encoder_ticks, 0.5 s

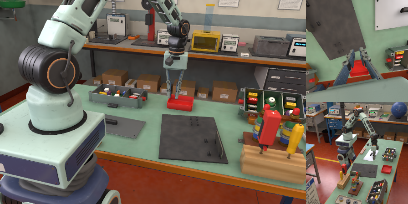R joints 24 37 -7 98 6 46 -38, 483 -247 141, 0 0 -100, -8 100 0, 20. Torso joints 446. Base. Camera -426 -371 555, 87 20 -45, 24 -97 3
2317,2465,1970,3160,2118,2572,1613,20,446,0,0,2048

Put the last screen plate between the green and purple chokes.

2463,2440,1965,3170,2111,2587,1446,20,446,0,0,2048
